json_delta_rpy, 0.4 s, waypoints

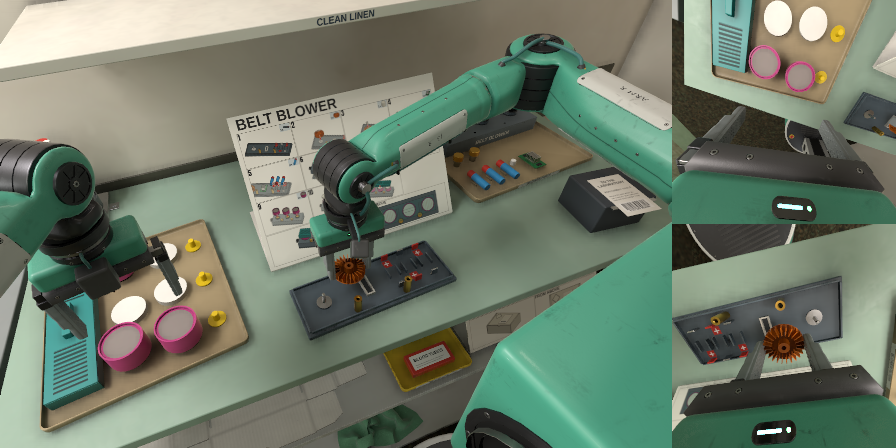R 470 64 72, -1 -1 -100, 19 98 -1, 56. L 491 390 187, 0 0 -100, 0 -100 0, 110. Base. Camera 96 294 610, 62 -35 -70, -52 -85 -4

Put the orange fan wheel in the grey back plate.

{"right": {"position": {"x": -8.2, "y": 61.1, "z": -11.5}, "rotation": {"roll": 0.3, "pitch": -0.4, "yaw": 2.7}, "grip": 0.49}, "left": {"position": {"x": 0.0, "y": -0.7, "z": 0.2}, "rotation": {"roll": 0.0, "pitch": -0.1, "yaw": 0.0}}, "base": {"forward": 0.3, "left": -0.8, "turn_left": 0.1}}
